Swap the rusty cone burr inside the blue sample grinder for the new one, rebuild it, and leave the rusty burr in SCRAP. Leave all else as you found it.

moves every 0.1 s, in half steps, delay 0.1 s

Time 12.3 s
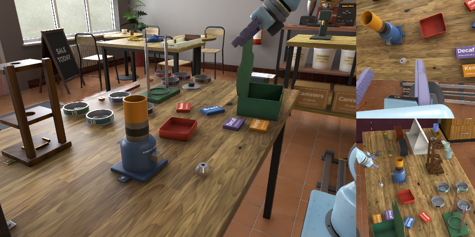C523 R539526429434573519539511592072e604471346

hold
R486504497500496500500
R467510493503490499500
R441516488504482499500
R419520483504476501500
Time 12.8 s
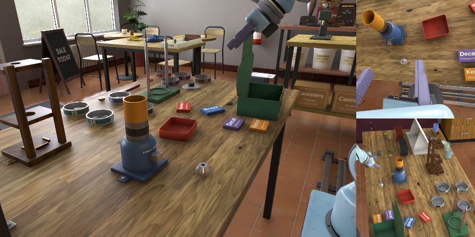C523 R534528428434573517534509594072e604470348

R403526479504472501500
R402526479504472501500
R402524479504472501500
R402524479506470502500
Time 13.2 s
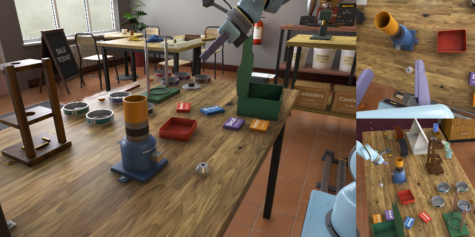C523 R514533423431572505514507599072e598470359

R402526479506470502500
R402526479504470501500
R403526479503472503500
R410524479503474503500
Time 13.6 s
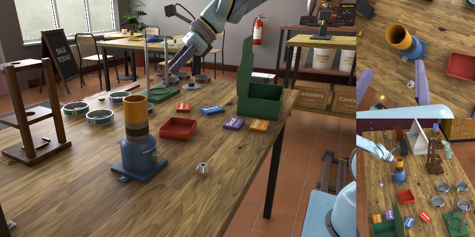C523 R492539419431572492492503600072e587472373

R424520482503478503500
R444514489503484503500
R470506494503490503500
R490502499502496501500
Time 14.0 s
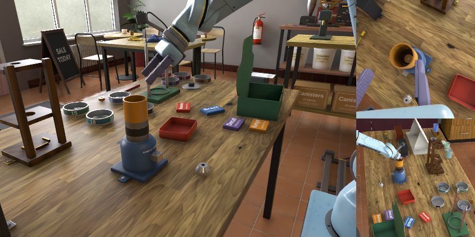C523 R477543416431571483477501597072e576475383

hold
hold
R500504500
R492520497499500502500
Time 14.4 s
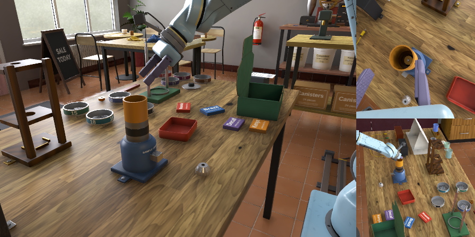C523 R477543416431571483476500597072e575476383

R485538495
R479554493499500504500
R476562490498500506500
R477562492498500506500
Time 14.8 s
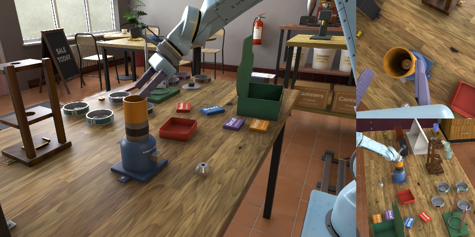C523 R473552414430569483476500597072e572477387

R479554493501500504500
R486538491
R491522490499500502492
R494510492
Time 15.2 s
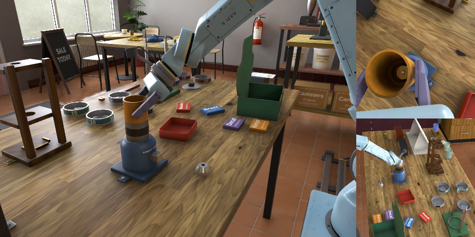C523 R469562412428567483476500597072e567481393

R497504497
hold
hold
R500500500500500500489
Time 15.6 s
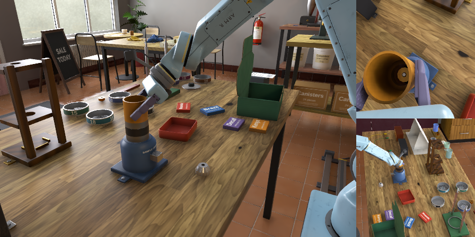C523 R469563411428567482476500597064e566482394

hold
hold
R499500502500500500492
hold
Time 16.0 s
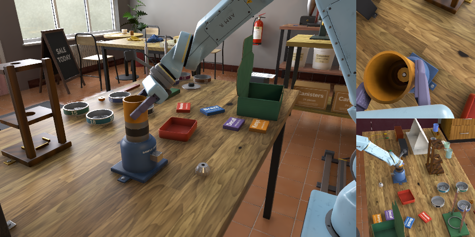C523 R469563411428567482476500597057e566482394

hold
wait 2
R500482500
R499466504500502500500
R489462526500504500500
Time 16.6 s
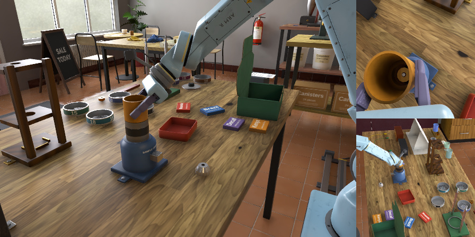C523 R469562412428567482476500597057e567481393

R475470553500508500500
R466494575500510500500
R462518586500512500500e463536551
R462536593500512500500
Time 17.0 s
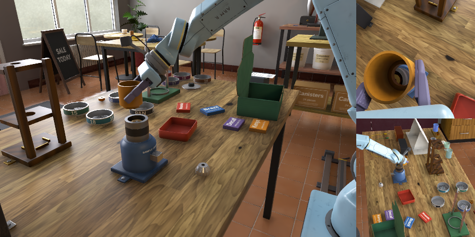C523 R464556422427567486481500598057e564483394

R462540591500512500500
R466550581499510502500
R469564572499510502500
R477578555500508500500
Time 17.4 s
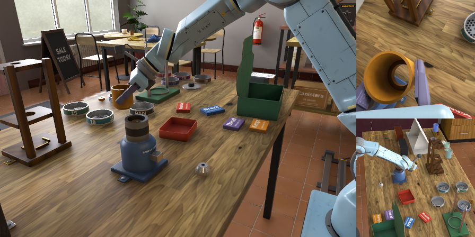C523 R456565441426567492489500599057e555493406

R482588538500506500500
R492594523
R499590510
R501572503
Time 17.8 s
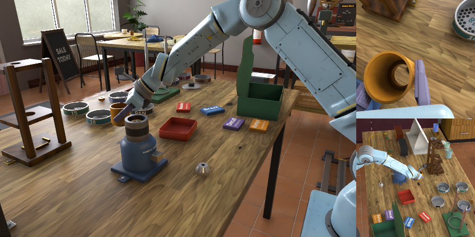C523 R452583450426567495493500600057e548505417

R501550498
R501530498
R500518500
R500508500
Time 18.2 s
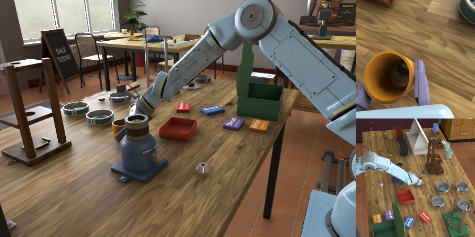C523 R452596450426567495493500600057e548512424

hold
hold
R500502500500500500515
hold
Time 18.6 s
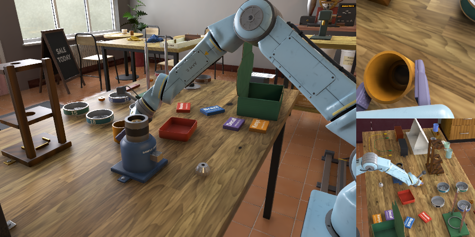C523 R452596450426567495493500600058e548513424

hold
hold
R501492503
R499476508
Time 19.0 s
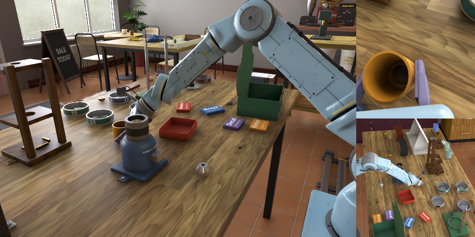C523 R452597450426567495493500600072e548513424

R499452508
R499426504
R501408498
R501400496
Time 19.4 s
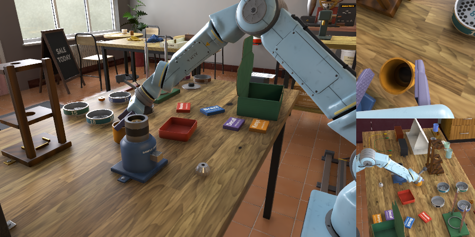C523 R452584451426567495493500600072e548508419

R510404484501498498500
R523412464501494496500e530446451
R539432444502492494500
R550458428500490494500
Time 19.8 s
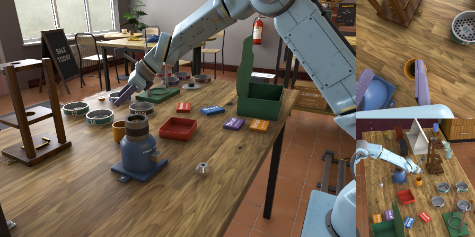C523 R456564446427568493491500600072e552496408

R554480417500488494500
R557492414500488494500
R557502416501488492500
R557508416501488492500
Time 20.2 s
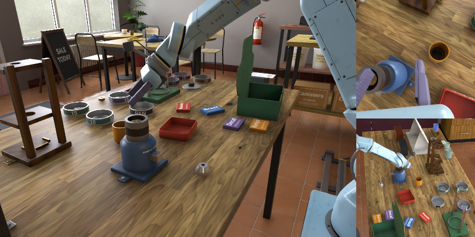C523 R468560428431572488483500598072e562485397

R547514432502490494500
R530520455501494496500
R516518478
R507510492499498497500
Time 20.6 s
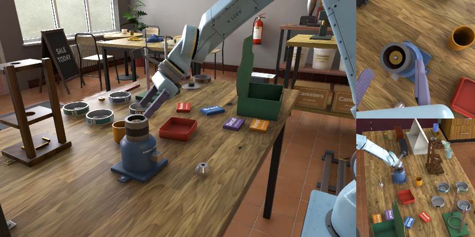C523 R476563416435574485477499597072e568480390

hold
hold
hold
R487518495
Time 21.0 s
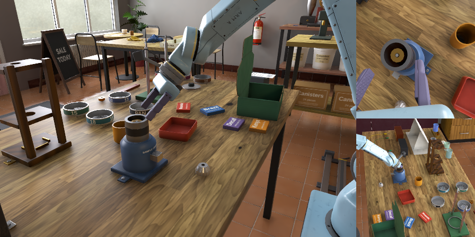C523 R477564415435575484476500597072e568480390

R475538492
R468548489
R470546488
R476536490
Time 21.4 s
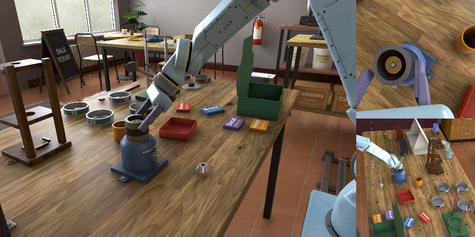C523 R472572413435575484476500597072e563483393

R486522491500500500492
R496510494
R499504497
hold
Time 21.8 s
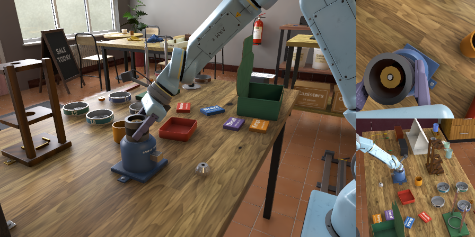C523 R469576412435575484476500597064e560486396

hold
R500500500500500500485
hold
hold
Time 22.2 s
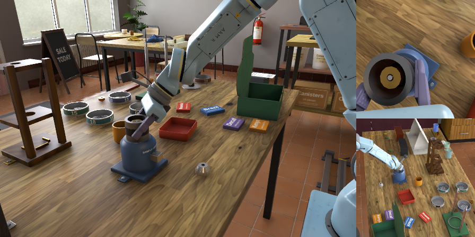C523 R469576412435575484476500597058e560486396

hold
hold
hold
R500478500
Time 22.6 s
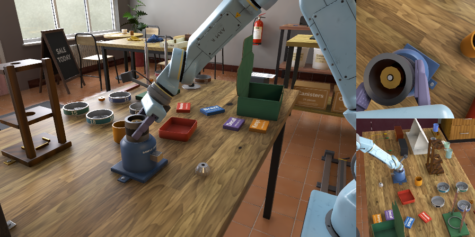C523 R469576412435575484476500597057e560486396

R500458500
R501442498
R501438496
R507436475500496500500
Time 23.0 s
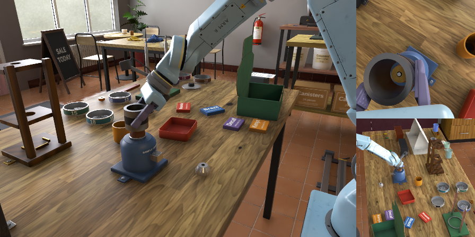C523 R469567412435575484476500597057e562483392

R515444450500490500500
R523482428500484500500
R528520414500482500500
R529542411500482500500e512494496
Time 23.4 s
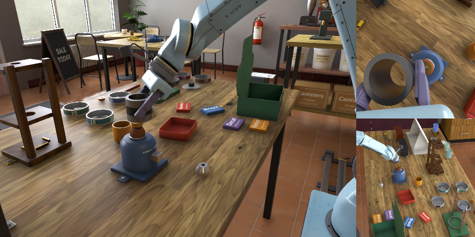C523 R473560400437575479468500595057e567478383

R529548411500482500500
R529554415498482499500
R526558418498482499500
R524566430500486500500
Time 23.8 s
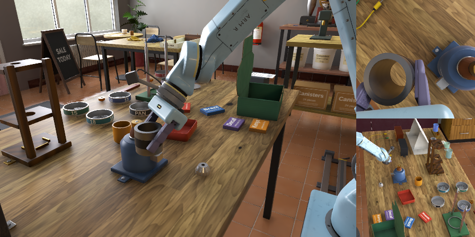C523 R479571381440575470456500590057e568478383

R520574443500488500500
R514576460498492499500
R508572475498494499500
R505566487e447528507
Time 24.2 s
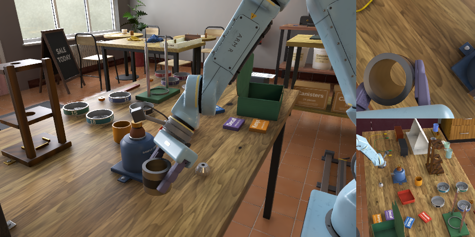C523 R482586370443574466449500586057e562482391

R502556494
R501542498
R502528501
R500516500
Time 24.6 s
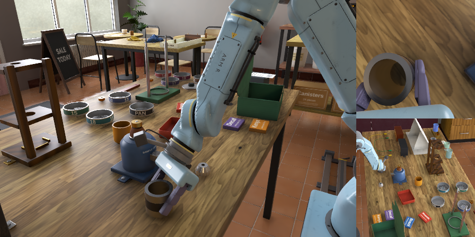C523 R483598368443574465448500585057e551488391

R500506500
hold
hold
R500500500
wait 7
R500500500500500500514
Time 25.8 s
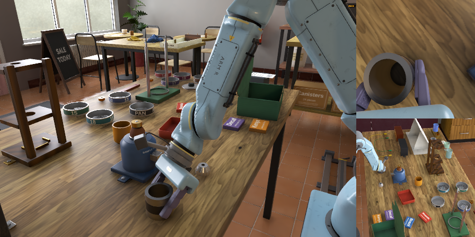C523 R483598368443574465448500585057e550489391

hold
hold
hold
hold
R497488503
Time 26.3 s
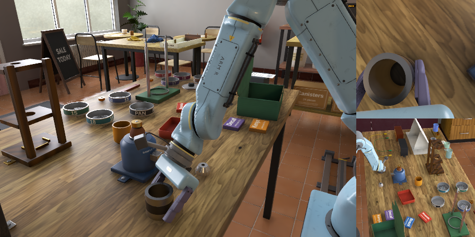C523 R483599368443574465448500585071e550489391

R495472509
R496450511
R498434506500502500500
R499426504501504498500
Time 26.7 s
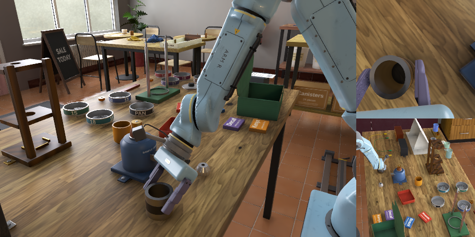C523 R482593370443574465448500585071e555486392

R497428509504512495500e548460436
R496432518505518491472e539460412
R497446520504524489500e528472425
R497468528505530485500
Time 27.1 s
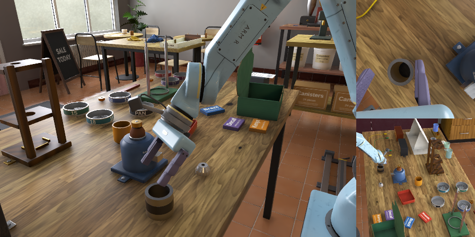C523 R481577372443577471455500589071e566478380

R495484532505532485500
R496490530503532484500
R495492532503534484500
R496492530503534484500
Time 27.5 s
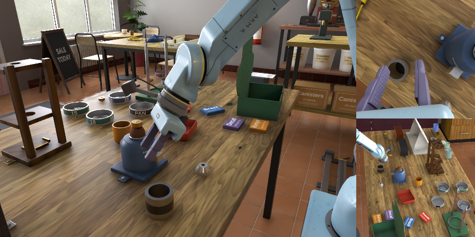C523 R481572379447584486476500597043e567476371

R498494531501534484500
R498494531500534483500
R496492530500532483500
R498490531500532483500
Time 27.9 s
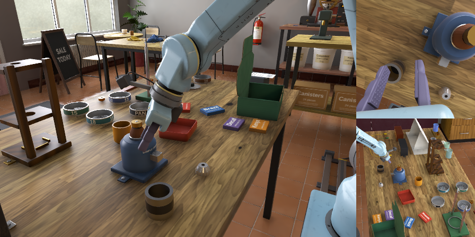C523 R480570385456590500501501600043e564476364

R498492531499534485500
R497492528499534485500
R497492527497532484500
R497492527494532485500
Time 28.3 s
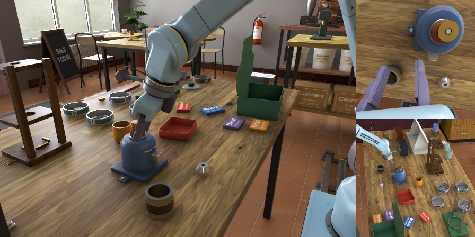C523 R479568392468594509526500597043e560478360

R498492529493532485500
R498492529493532485500e463518489
R497492527493532485500e461520484
R495490526492532487500e458524486
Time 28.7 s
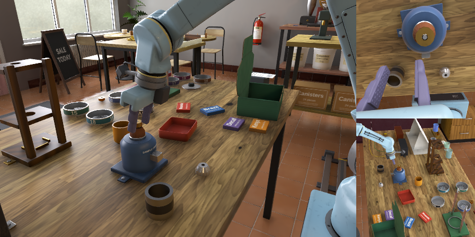C523 R479566398481598510548500588043e553481358

R497492528489532488500e458526488
R497492527489532488500e456528491
R496494524489532488500e457528496
R498498525489530490500e456530498
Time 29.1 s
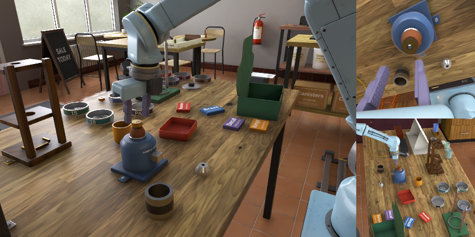C523 R478564404493600506568500573043e544486355

R499508521490524492500e460528499
R498516512494516494500e469524498
R500514506
R499508502500504500500
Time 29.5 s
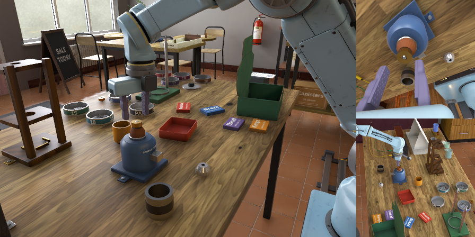C523 R478565408500600500580500559043e536492355

hold
R500500500500500500500
hold
R499504502500494500500
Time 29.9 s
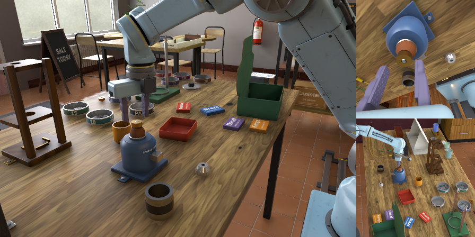C523 R478566408500600500581500558043e535493355

R496512501500488500500e491508497
R496518501500486500500e486512493
R494520498500484500500e487512494
R494520498500488500500e489510496
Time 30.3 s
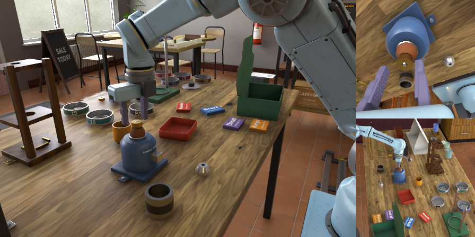C523 R477568408500600500576500565043e533494354

R493520495500494500488
R495514496
R499506497500498500500
hold
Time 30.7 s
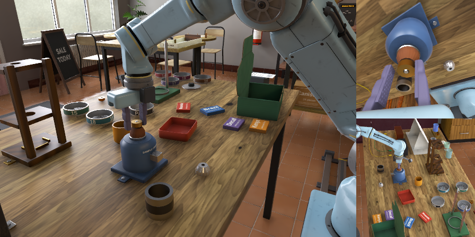C523 R476572408500600500573500568031e531496353

hold
R498502499500500500485
hold
hold
